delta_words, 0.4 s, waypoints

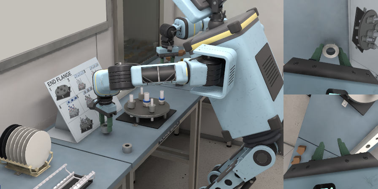R 133 743 2216, 0 100 -1, -95 -1 -31, 44. L -168 874 1774, 0 100 0, -63 0 78, 48. Base. Camera 908, 0 37 93, 100 1 0

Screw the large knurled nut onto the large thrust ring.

R up 1 tipaway 0 L right 55 up 69 away 57 ccw 26 close 8 B500500500
